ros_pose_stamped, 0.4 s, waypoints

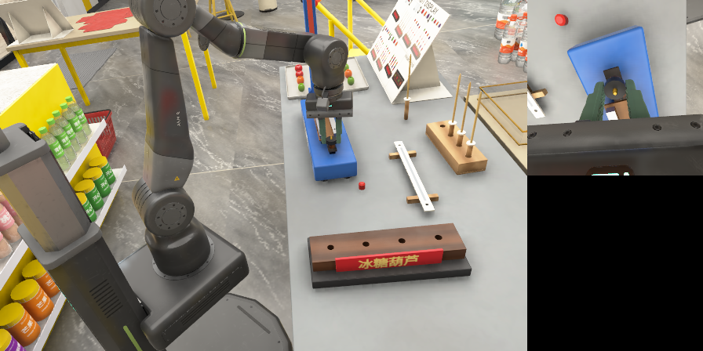R 478 -173 97, 0 0 -100, -56 83 0, 26. Base. Camera -206 -726 664, 50 63 -60, 70 -70 -15
pose: {position: {x: 0.4779, y: -0.1730, z: 0.0969}, orientation: {x: -0.294, y: 0.956, z: 0.000, w: 0.000}}
gripper: {position: 0.0263}
base: {forward: 0.0000, left: 0.0000, turn_left: 0.000}

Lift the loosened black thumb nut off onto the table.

pose: {position: {x: 0.4777, y: -0.1733, z: 0.0973}, orientation: {x: -0.503, y: 0.864, z: 0.001, w: 0.000}}
gripper: {position: 0.0004}
